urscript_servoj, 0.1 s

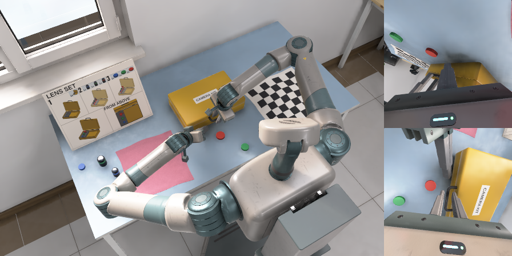R joints 94 28 -103 124 -110 81 10, 534 -80 86, 27 0 -96, 96 0 27, 24. L joints 53 41 -78 124 43 -41 55, 536 -19 37, 34 -74 -58, 61 64 -47, 0. Torso joints 649. Base. Camera -233 425 1432, 49 -24 -84, -48 -88 -3
servoj([1.6416, 0.4833, -1.8015, 2.1671, -1.9129, 1.4133, 0.1660]) # right
rq_move(207) # right
servoj([0.9184, 0.7171, -1.3544, 2.1566, 0.7555, -0.7150, 0.9591]) # left
rq_move(255) # left
set_torso([0.649])
set_base([0.000, 0.000, 0.0000])

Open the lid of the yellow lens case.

servoj([1.6138, 0.4811, -1.8166, 2.1504, -1.9488, 1.4002, 0.1608]) # right
servoj([0.9219, 0.6861, -1.3601, 2.1103, 0.7601, -0.7035, 0.9453]) # left
set_base([0.000, 0.000, -0.0003])
